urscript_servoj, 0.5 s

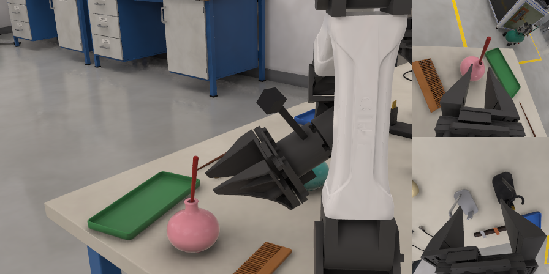R joints 1 27 73 83 91 0, 398 -295 916, -4 -2 -100, -2 100 -2, 75. L joints 39 5 134 63 147 -42, 287 321 902, 37 78 -51, 92 -21 34, 30. Camera -254 651 1206, 81 -47 -36, -52 -85 -5
servoj([0.0244, 0.4728, 1.2666, 1.4428, 1.5938, 0.0053]) # right
rq_move(0) # right
servoj([0.6755, 0.0809, 2.3455, 1.0940, 2.5633, -0.7258]) # left
rq_move(153) # left

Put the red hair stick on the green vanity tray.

servoj([0.6860, 0.0634, 2.3784, 1.0739, 2.5833, -0.7525]) # left
